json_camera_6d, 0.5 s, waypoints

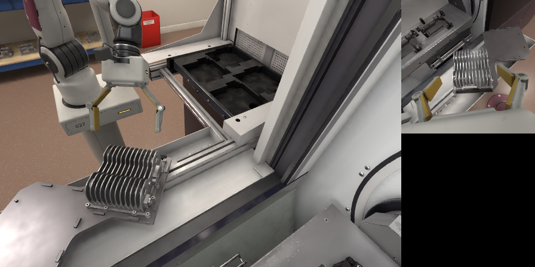R -187 -4 509, -3 100 9, -100 -3 -1, 144. Camera 556, 3 -68 -73
{"arm": {"position": [-0.187, -0.004, 0.509], "rotation": [0.004, 0.091, -0.996, -0.999, -0.034, -0.007], "gripper": 0.144}}

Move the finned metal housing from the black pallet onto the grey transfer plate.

{"arm": {"position": [-0.184, -0.024, 0.506], "rotation": [0.037, 0.091, -0.995, -0.999, 0.000, -0.038], "gripper": 0.144}}
